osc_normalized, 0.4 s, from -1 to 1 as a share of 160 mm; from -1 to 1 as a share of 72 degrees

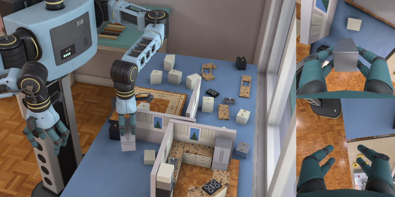R 327 -351 227, 0 0 -100, 99 16 0, 56, tips 19 -36 131, 19 36 131, -19 36 131, -19 -36 131. L 411 -88 139, 0 0 -100, 63 -78 0, 43, tips 19 30 130, 19 -30 131, -19 -30 131, -19 30 131. Base. Camera 950 -786 894, -44 68 -59, 84 54 0

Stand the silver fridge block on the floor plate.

[0.000, 0.000, 0.000, 0.000, 0.000, 0.000, 0.00, 0.000, 0.000, 0.000, 0.000, 0.000, 0.000, 0.000, 0.000, 0.000, 0.000, 0.000, 0.000, 0.024, 0.193, 0.586, -0.002, -0.003, -0.158, 0.49, 0.000, 0.000, 0.000, 0.000, 0.000, 0.000, 0.000, 0.000, 0.000, 0.000, 0.000, 0.000, 0.000, 0.000, 0.000]
